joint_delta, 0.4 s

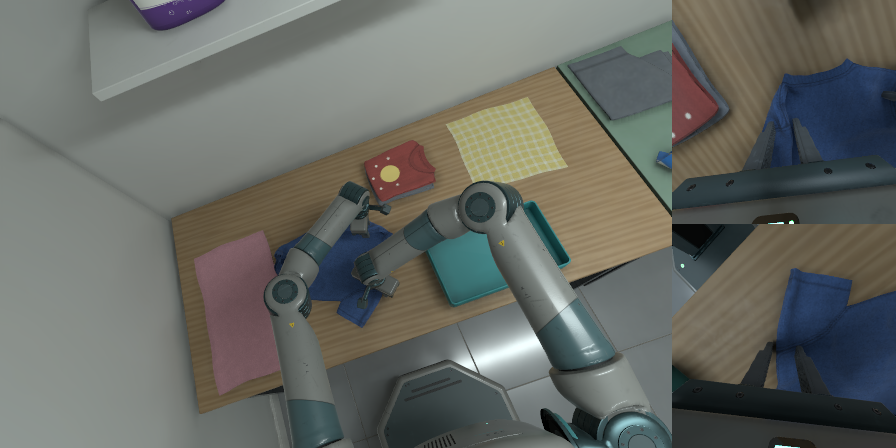R joints 99 1 -128 97 -84 52 139, 531 49 14, 0 1 -100, 75 66 0, 41. L joints 82 6 -102 55 91 -75 -62, 736 22 21, 1 0 -100, -93 37 -1, 33. Torso joints 717. Base. Camera 261 29 1207, 41 6 -91, -30 -93 -20

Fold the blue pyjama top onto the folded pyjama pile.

R498500499500499500500486 L499499500497500500499484 B500500500
